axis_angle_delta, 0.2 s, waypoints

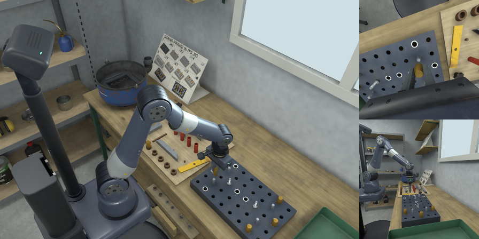R 463 -161 134, 0 1 -100, -1 100 1, 23. Base. Camera -157 -660 1169, 46 56 -68, 78 -63 1

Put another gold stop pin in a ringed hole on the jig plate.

position: 1.6 -5.2 -0.3; rotation: -0.92 -0.38 -0.09 0.3; gripper: 0.0
base: 0.0 0.0 0.0
